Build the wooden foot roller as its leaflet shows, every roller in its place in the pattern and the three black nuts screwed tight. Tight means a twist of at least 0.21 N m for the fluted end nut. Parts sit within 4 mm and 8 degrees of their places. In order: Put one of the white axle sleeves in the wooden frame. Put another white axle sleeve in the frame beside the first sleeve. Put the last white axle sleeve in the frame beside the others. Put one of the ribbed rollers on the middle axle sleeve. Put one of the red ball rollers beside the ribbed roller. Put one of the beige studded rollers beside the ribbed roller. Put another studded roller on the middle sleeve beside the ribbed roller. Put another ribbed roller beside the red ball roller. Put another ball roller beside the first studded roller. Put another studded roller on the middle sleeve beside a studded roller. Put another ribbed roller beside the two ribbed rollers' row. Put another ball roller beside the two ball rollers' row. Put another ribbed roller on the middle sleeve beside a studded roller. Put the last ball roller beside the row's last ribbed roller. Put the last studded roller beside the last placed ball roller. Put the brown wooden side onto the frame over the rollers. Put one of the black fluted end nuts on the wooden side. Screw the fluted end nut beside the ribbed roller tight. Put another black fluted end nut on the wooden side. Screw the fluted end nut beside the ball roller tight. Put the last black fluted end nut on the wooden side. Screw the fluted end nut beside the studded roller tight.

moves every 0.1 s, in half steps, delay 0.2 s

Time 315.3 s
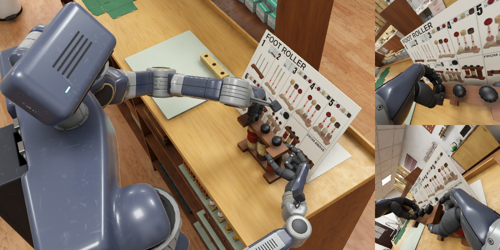C551 R542745414449500586586501551033t515513624i515578625m506545563r490543556l478542551e480742314 L527738445500600500448500414022t516472624i524435625m506434625r490459563l479461557e456716466

L497500501500604500500t500480494i499509498l500500498
L498500499500606500500t500479493m500510496r500499497l500500498e422484542
L498500499500606500500t499481494l500500498
L498500499498604499500t499483495i499507498m501508497r500499497l500499498
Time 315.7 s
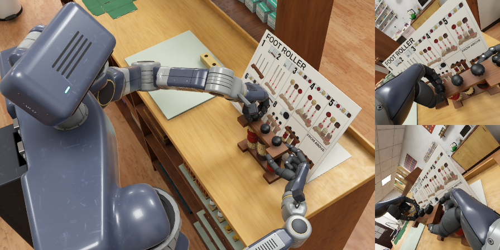C551 R542745414449500586586501551033t515513624i515578625m506545563r490543556l478542551e480742314 L527738445499600501408500462022t517472624i524435625m505435625r490459560l479460555e439714476

L498500499498602499500t499484495i499506498l500499498
L498500499498600499500t499486496m500507497r500499498
L498500499500600500500i499505498l500499499
L498500499499600502500r500499499l500499499
